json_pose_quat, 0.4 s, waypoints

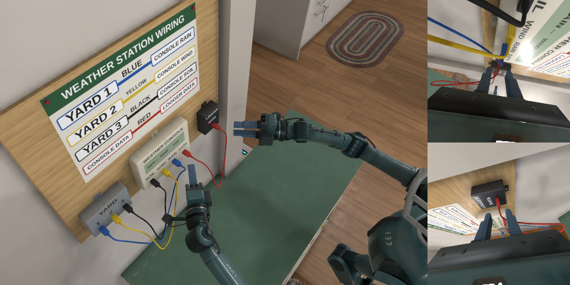R 666 82 440, 81 58 0, 0 0 -100, 30. L 670 300 438, 73 -68 0, 0 0 100, 29. Base. Camera 255 697 1304, 40 -48 -79, -78 -63 -1
{"right": {"position": [0.666, 0.082, 0.440], "rotation": [0.628, -0.629, 0.322, -0.326], "gripper": 0.030}, "left": {"position": [0.670, 0.300, 0.438], "rotation": [0.647, 0.649, 0.281, 0.285], "gripper": 0.029}, "base": [0.000, 0.000, 0.000]}

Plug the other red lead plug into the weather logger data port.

{"right": {"position": [0.588, 0.073, 0.441], "rotation": [0.627, -0.629, 0.322, -0.327], "gripper": 0.038}, "left": {"position": [0.594, 0.310, 0.438], "rotation": [0.648, 0.649, 0.279, 0.284], "gripper": 0.038}}
